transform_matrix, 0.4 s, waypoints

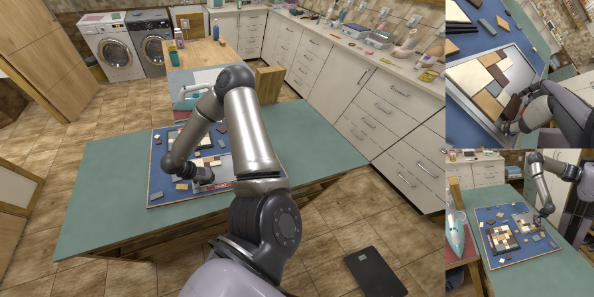R 318 -269 37, 5 5 -100, -69 -72 -6, 39, tips 13 4 105, 12 75 106, 6 37 62, -8 34 55. Base. Head -57 52. Camera 91 -65 633, 34 -51 -79, -84 -55 0
matrix: 0.719 -0.694 0.045 0.318 -0.695 -0.717 0.045 -0.269 0.001 -0.064 -0.998 0.037; gripper: 0.039; thumb: 0.013 0.004 0.105; index: 0.012 0.075 0.106; middle: 0.006 0.037 0.062; ring: -0.008 0.034 0.055
base: 0.000 0.000 0.000
head: -0.990 0.910

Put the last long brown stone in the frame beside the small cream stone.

matrix: 0.718 -0.694 0.049 0.333 -0.696 -0.716 0.053 -0.254 -0.001 -0.072 -0.997 0.037; thumb: 0.012 0.004 0.105; middle: 0.006 0.036 0.062
